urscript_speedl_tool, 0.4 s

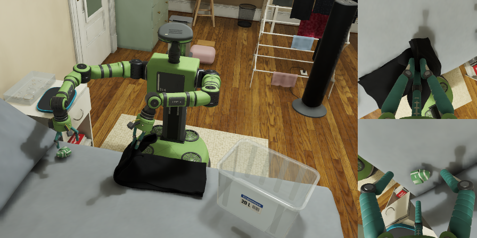R -507 1098 1281, 0 100 0, -35 0 -94, 102. L -137 991 1151, -31 91 -29, -94 -26 21, 13. Camera 1222, 4 58 81, 100 -6 0

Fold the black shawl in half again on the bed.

speedl(in_tool([0.000, 0.000, 0.000, 0.00, 0.00, 0.00]), a=5) # right
rq_move(0) # right
speedl(in_tool([-0.019, -0.191, 0.029, 0.31, -0.15, 0.05]), a=5) # left
rq_move(235) # left
